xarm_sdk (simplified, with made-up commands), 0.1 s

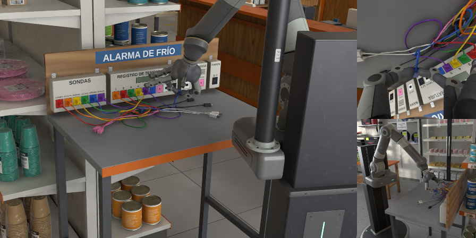R 618 248 84, 49 10 -86, 29 92 28, 6, tips 0 -17 157, 30 126 155, 0 13 160, -30 124 157. Camera -1175 636 687, 91 -20 -36, -20 -98 4
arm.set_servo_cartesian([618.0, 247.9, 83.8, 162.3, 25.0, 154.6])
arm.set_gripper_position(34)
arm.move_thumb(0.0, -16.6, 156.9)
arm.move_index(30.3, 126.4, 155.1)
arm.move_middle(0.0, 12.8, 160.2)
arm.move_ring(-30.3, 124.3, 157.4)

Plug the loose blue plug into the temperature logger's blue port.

arm.set_servo_cartesian([625.5, 264.2, 80.3, 159.8, 24.1, 165.6])
arm.set_gripper_position(0)
arm.move_thumb(0.0, 5.1, 142.6)
arm.move_index(30.3, 127.2, 154.6)
arm.move_middle(0.0, -22.4, 133.0)
arm.move_ring(-30.3, 126.6, 155.1)
